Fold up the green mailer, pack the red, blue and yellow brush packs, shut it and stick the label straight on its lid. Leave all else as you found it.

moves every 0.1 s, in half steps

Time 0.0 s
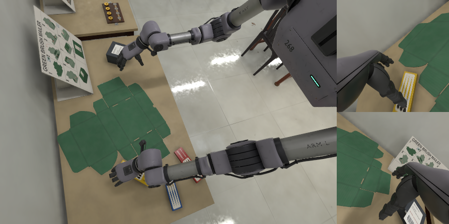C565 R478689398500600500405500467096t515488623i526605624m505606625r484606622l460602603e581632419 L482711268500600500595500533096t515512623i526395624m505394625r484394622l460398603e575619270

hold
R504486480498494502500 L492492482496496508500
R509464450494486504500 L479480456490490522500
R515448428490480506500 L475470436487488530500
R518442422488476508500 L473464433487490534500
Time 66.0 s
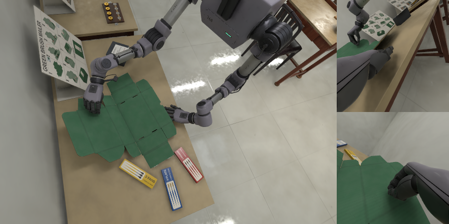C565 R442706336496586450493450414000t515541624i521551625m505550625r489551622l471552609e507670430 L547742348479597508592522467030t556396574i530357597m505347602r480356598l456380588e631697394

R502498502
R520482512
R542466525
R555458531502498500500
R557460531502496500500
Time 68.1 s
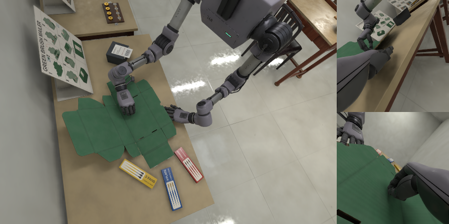C565 R482727347518591462540458419000t515542624i521552625m505550625r489551622l471552609e521682435 L547742348479597508592523467030t556396574i530357597m505347602r480356598l456380588e631697394

R500506500t505532483i498480491m500491495
R500518500t504525487i499485493m500493496 Ll499497495
R500528500t503515492i499489495m500496497 Ll499498496
R502528502t501504497i499494497m500498498 Ll499498496
Rm500497499 Lr500499499l499498495
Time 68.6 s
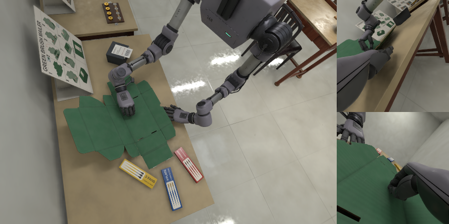C565 R482730347518591462541458419000t515548621i521554626m505551625r489551622l471552609e520681435 L547743348479597508592522468030t556396574i530357597m505347602r480357599l456379587e631697394

Rt503515492i499485494m500493497
Rt504525486i498479490m500490495
Ll499497495
Rt505526486i498479490 Ll500498497
R504520504 Ll499496494
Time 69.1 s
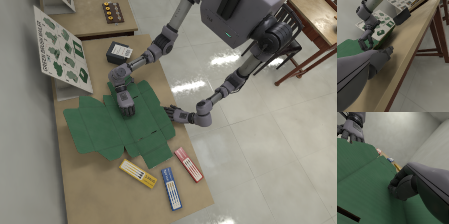C565 R482729346519590461540457419000t514548621i521553626m505550625r489551622l471552609e520681435 L547743348479598508592522468030t556396574i530357597m505347602r480355597l456378583e631697394

R504522504 L500494500l500499499
R504524504t505526486i498478490m500490495 L498478498l500499500
L496460496l500500501
L486452490l500499500
R504524504 L476454486l500498498
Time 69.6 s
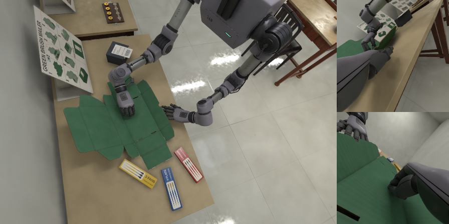C565 R482730346518590461540457419000t514549621i521553626m505551625r489551622l471552609e520681435 L546737347480598508592522468030t556396574i530357597m505347602r480355597l456379586e629697393

L468464481l500498498
L462472477
L458482475l499495494
R510526510 L456490477l499494494
R510526512 L458498479l499495494
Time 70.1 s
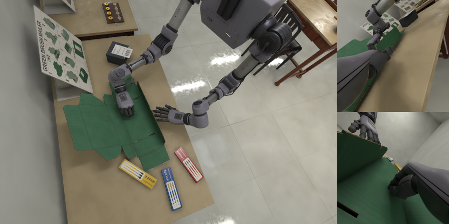C565 R481731346518590461540457419000t514549621i521553626m505552625r489551622l471552609e520681434 L536731341479598508592522467030t556396574i530357597m505347602r480359601l456378585e619697388

R508522510t506525485 L464506481r499495495
R506522508 L470510483l500502502
R506524508 L476514486r500496495
R506526508 L480520488r500496495l500501501
R506526510 L484522490r500498497l500501501
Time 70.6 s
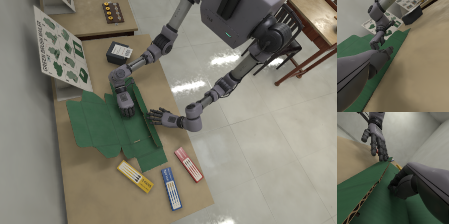C565 R482731346518590461541457420000t514549621i521553626m505552625r489551622l471552609e520681434 L528733337478597507591523467030t556396574i530357597m505347602r480355597l456380588e612695383

L492516494r500497496l500501501
Lr500498497l499497496
Lr500499498
hold
L500506500r500502501
